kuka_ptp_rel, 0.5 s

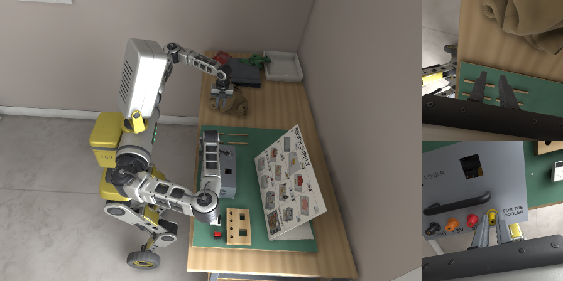R joints 99 24 -92 117 -82 89 -87, 336 -38 957, 1 0 -100, -1 -100 0, 13. L joints 127 75 -124 109 99 -89 121, 386 375 964, 0 0 -100, 100 0 0, 23. Torso joints 376. Base. Camera 310 -742 1988, 2 64 -76, 100 3 5

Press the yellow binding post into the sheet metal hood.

R: PTP_REL {A1 -1.26, A2 -0.10, A3 -1.13, A4 0.11, A5 -1.72, A6 -0.97, A7 0.13}
R: GRIP(0.0)
L: PTP_REL {A1 -0.08, A2 -0.12, A3 -0.02, A4 -0.16, A5 0.04, A6 0.07, A7 -0.07}
